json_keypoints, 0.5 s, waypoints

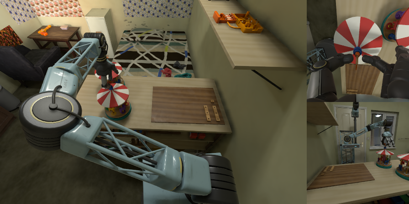R 652 433 294, -2 1 -100, 100 -8 -2, 22, tips 0 -24 158, 30 111 168, 0 21 160, -30 113 166. Camera 15 198 898, 61 -5 -79, -8 -100 0
{"arm": {"points": [655.1, 431.6, 413.6, 631.4, 434.9, 294.2, 673.3, 431.5, 293.2], "thumb": [0.0, -24.0, 157.9], "index": [30.3, 110.7, 167.7], "middle": [0.0, 21.3, 160.1], "ring": [-30.3, 113.2, 166.1]}}

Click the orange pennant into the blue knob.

{"arm": {"points": [644.3, 423.0, 482.7, 611.4, 427.2, 363.5, 671.9, 422.3, 362.1], "thumb": [0.0, -34.4, 158.5], "index": [30.3, 123.7, 157.7], "middle": [0.0, 32.2, 160.2], "ring": [-30.3, 123.8, 157.8]}}
